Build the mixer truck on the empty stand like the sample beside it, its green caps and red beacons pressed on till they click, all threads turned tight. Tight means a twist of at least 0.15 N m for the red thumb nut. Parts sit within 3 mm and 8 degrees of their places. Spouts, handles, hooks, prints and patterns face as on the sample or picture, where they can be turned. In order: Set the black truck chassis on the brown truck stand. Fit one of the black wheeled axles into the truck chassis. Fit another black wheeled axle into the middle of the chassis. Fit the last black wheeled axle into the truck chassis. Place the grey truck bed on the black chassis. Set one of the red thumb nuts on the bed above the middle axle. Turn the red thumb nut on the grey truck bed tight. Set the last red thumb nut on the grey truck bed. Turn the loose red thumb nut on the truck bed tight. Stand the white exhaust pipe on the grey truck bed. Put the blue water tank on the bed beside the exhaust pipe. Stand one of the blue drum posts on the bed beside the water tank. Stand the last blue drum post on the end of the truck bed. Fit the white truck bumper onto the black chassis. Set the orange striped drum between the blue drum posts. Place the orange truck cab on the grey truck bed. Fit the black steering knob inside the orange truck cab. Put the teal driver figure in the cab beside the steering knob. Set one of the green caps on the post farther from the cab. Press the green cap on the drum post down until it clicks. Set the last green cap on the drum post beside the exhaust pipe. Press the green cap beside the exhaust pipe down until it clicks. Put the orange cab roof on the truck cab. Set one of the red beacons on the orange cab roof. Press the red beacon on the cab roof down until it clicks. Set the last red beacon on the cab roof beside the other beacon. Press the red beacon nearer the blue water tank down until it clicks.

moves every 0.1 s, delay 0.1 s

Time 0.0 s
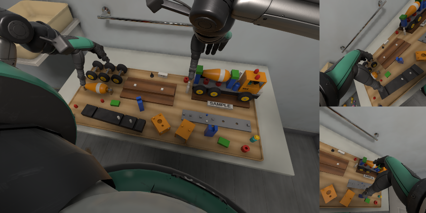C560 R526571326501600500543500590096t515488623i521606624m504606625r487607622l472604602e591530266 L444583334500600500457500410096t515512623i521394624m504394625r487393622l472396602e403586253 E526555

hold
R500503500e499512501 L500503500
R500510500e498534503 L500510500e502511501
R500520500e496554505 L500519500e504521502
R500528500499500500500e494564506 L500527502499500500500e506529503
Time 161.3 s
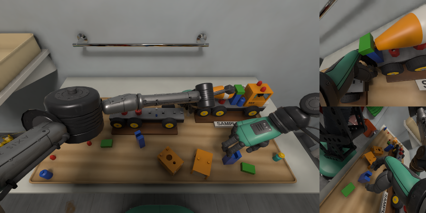C552 R563612292501600499401500490054t515512624i524581625m506581626r490540566l479539559e629537233 L531625348507600502530500404008t515466624i524442625m506443625r490460565l479461559e458561291 E500543

Li499508497r500500497l501499498
L500495500i498509497m500508497l500500498
L500486500t502485495r500500497l500500498
L499473500500501500500i498510496r500500497l500500498
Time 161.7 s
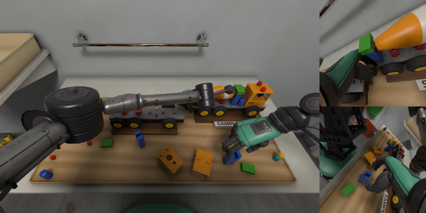C552 R563612292501600499401500490054t515512624i524581625m506581626r490540566l479539559e629537233 L531624348507600502530500404006t515464624i524441625m506444625r490460561l479460555e457560291 E500543

L498460499500502500500t502484494m500508496l500499498e490482508
L491453499500505500500r500499497l500499498e480478510
L480453498500507500500t502482493i498511496l500499498e468479509
L466462496500509500500t503480492i497512496m499509495l500499498e455484506
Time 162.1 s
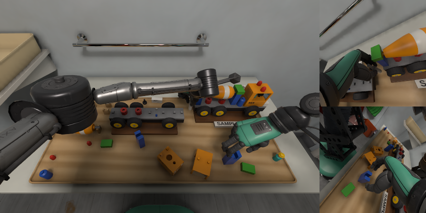C552 R563612292500600499401500490054t515512624i524581625m506581626r490540566l479539559e629537232 L529608348508600502525500403006t515464624i524441625m506444625r490459558l479459553e449552295 E500543

L455474494500511500500r499499499e445489501
L448487493499511501500l500499499e438494494
L446495493499511501500r499499499e439496488
L450502493499510500500e444499484
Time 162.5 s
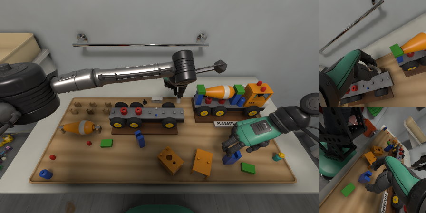C552 R563612292500600499401500490054t515512624i524581625m506581626r490540566l479539559e629537232 L512599345507600501511500401005t515463624i524441626m505445625r490458557l478458551e426549293 E500543

L457508493499508500500e454501483
L469513495499505500500e469503486
L484515498e484504492
L495514499500501500500
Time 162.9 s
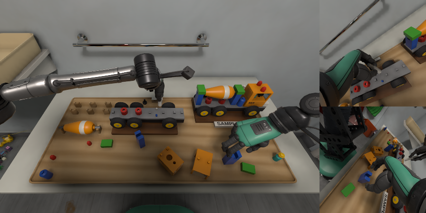C552 R563612292501600499401500490054t515512624i524581625m506581626r490540566l479539559e629537233 L497601343508600500502500400005t515463624i524440626m505445625r490458556l478458551e414550288 E500543

hold
Lt502481493i497514495r500499500
hold
hold
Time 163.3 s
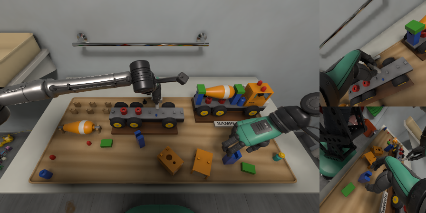C552 R563612292501600499401500490054t515512624i524581625m506581626r490540566l479539559e629537232 L495605342508600500501500400005t515463624i524440626m505445625r490458556l478458551e412551287 E500543

L500500500
L499502500503500501500m501507497
L498504500505500501500
L497505499507500501500
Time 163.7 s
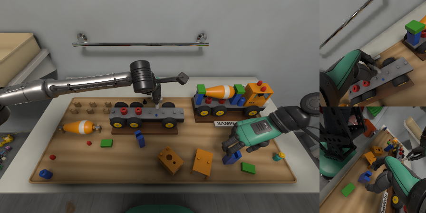C552 R563612292501600499401500490054t515512624i524581625m506581626r490540566l479539559e629537232 L495605342507600502501502400006t515463624i523441626m506444625r490457556l478458551e412551287 E500543

L498505499505500500500
L499506499
L500506500
L500508500
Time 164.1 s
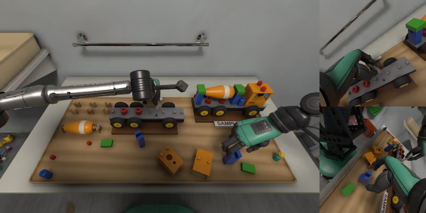C552 R563612292501600499401500490054t515512624i524581625m506581626r490540566l479539559e629537233 L495607343507599508501508400006t515463624i523441626m506444625r490457556l478458551e411552286 E500543

L499510500
L500500500500500500500
L499500500
Lt501481492i498514494
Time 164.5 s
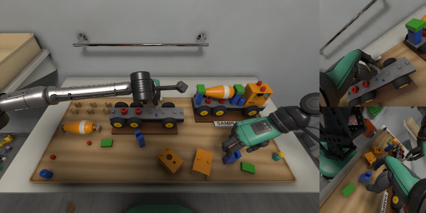C552 R563612292501600499401500490054t515512624i524581625m506581626r490540566l479539559e629537233 L495607343507599509501509400006t516463624i523440626m506444625r490457556l478458551e411553286 E500543

hold
hold
hold
hold
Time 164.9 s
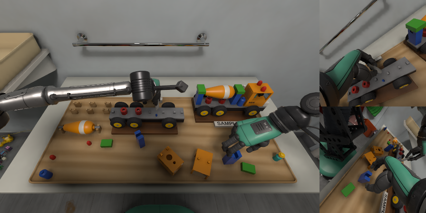C552 R563612292501600499401500490054t515512624i524581625m506581626r490540566l479539559e629537232 L495607343507599509501509400005t515463624i525441625m506444625r490457556l478458551e411553286 E500543

L499502500
hold
L499503499
L500503499499500501500
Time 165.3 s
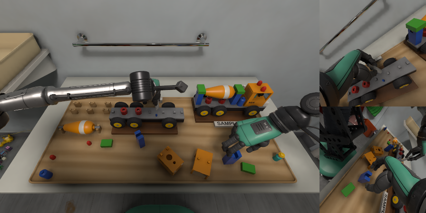C552 R563612292501600499401500490054t515512624i524581625m506581626r490540566l479539559e629537232 L494607343507599509501509400005t515463624i525441625m506444625r490457556l478458551e411553286 E500543

L500503500
L499502500
hold
hold
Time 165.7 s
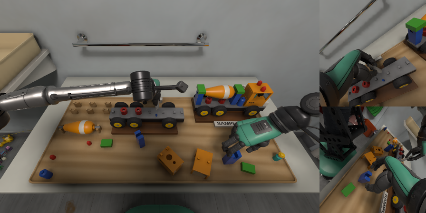C552 R563612292501600499401500490054t515512624i524581625m506581626r490540566l479539559e629537232 L494607343506599508501508400005t515463624i525441625m506444625r490457556l478458551e411553286 E500543

L499500501
L500500501
hold
L501499501t503481493i496514494
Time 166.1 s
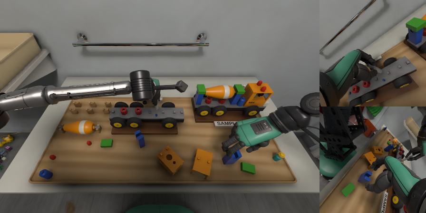C552 R563612292501600499401500490054t515512624i524581625m506581626r490540566l479539559e629537232 L494607343506600508501508400005t515463624i525441625m506444625r490457556l478458551e411553286 E500543

L501500500
L501501499
L500503499
L500504499
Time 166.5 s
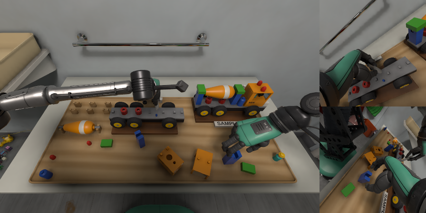C552 R563612292501600499401500490054t515512624i524581625m506581626r490540566l479539559e629537232 L495607343506600508501508400006t515464624i523441625m506445625r490457556l478458551e411553286 E500543

L500504500
hold
L500503500
hold
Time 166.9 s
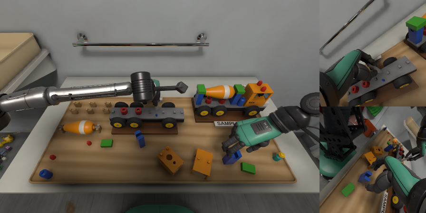C552 R563612292501600499401500490054t515512624i524581625m506581626r490540566l479539559e629537232 L494608343506600508501508400006t515464624i523441625m506445625r490457556l478458551e411553286 E500543

L500504500
hold
L501504499500500501500
L501504499
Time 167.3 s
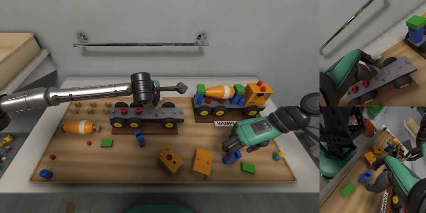C552 R563612292501600499401500490054t515512624i524581625m506581626r490540566l479539559e629537233 L494608343506600508501508400006t515464624i523441625m506445625r490457556l478458551e412553286 E500543

hold
L500504500
hold
L500504500
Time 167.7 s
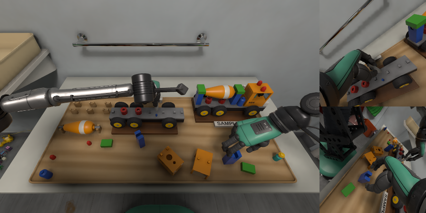C552 R563612292501600499401500490054t515512624i524581625m506581626r490540566l479539559e629537232 L494609343505600508501508400006t515464624i523441625m506445625r490457556l478458551e412554286 E500543

L500503500500500501500
L500504499
hold
L500505499499500500500
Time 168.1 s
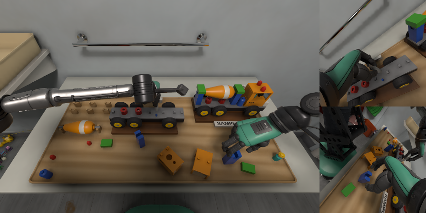C552 R563612292501600499401500490054t515512624i524581625m506581626r490540566l479539559e629537233 L494609343504600509501509400006t515464624i523441625m506445625r490457556l478458551e412554286 E500543

L500506500
hold
hold
hold
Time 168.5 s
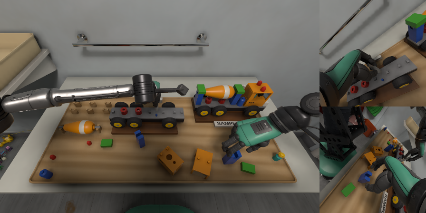C552 R563612292501600499401500490054t515512624i524581625m506581626r490540566l479539559e629537233 L494610343504600508501508400006t515464624i523441625m506445625r490457556l478458551e412554286 E500543

hold
L499504499
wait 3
L500500500500500500500
hold
hold
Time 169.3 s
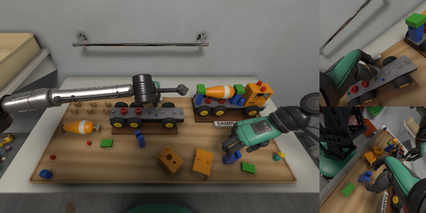C552 R563612292501600499401500490054t515512624i524581625m506581626r490540566l479539559e629537233 L494609343504600508501508400006t515464624i523441625m506445625r490457556l478458551e412554286 E500543

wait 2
Lt501484494i498513495m500505497
Lt500493498i499505498m500502499
L500500500t500501500i500499500m500499500
Lt500501500m500499500
Lt500502500i499498500m500498500
Lt500502500i499498500m500497500
